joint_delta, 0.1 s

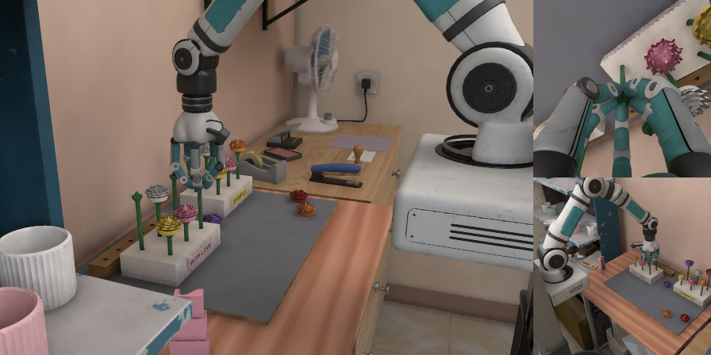R joints 10 34 102 0 43 -12, 591 -96 162, 0 0 -100, 100 3 0, 14, tips 0 -14 146, 15 -5 146, 10 13 146, -9 11 146, -13 -4 146. Torso joints 843. Base. Camera 102 824 521, 33 -89 -32, -94 -35 1

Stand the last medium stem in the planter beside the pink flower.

R501513502500484499486t500515491i479507487m487484487r515482484l515504490
